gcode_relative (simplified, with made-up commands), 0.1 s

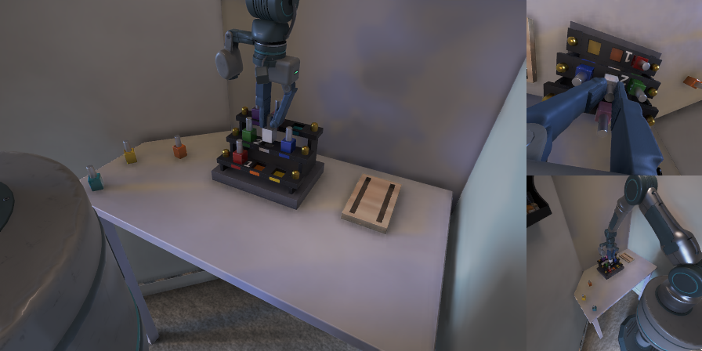R 599 -85 155, 0 5 -100, 8 100 5, 14. Camera 7 -354 475, 73 35 -59, 42 -91 -1

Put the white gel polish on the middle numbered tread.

G91 G1 X-0.6 Y-0.2 Z-1.8 A0.0 B0.0 C0.0 S8.7
